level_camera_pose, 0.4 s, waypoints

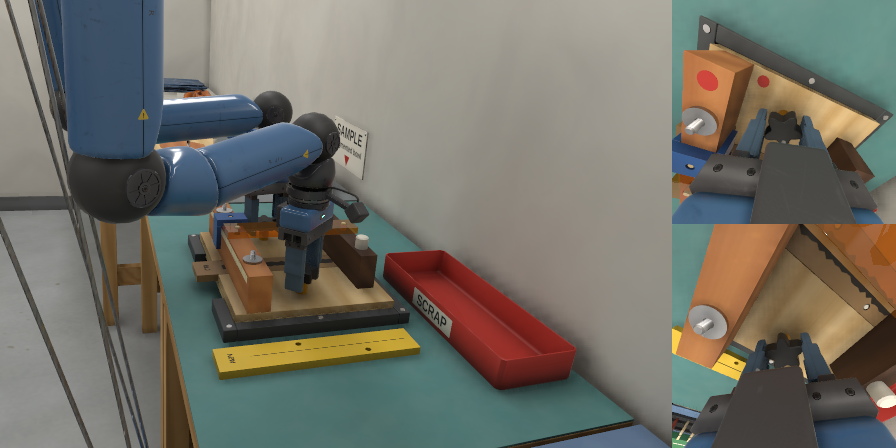R -15 393 849, 0 100 0, 40 0 92, 47. L -101 396 1073, 0 100 0, 82 0 58, 48. Base. Camera 1326, 3 33 94, 100 -10 0
R496598462500600500540500592047 L475599518500600500582500558048 B500500500

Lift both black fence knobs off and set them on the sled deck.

R496599462500600500540500592033 L475599518500600500582500558033
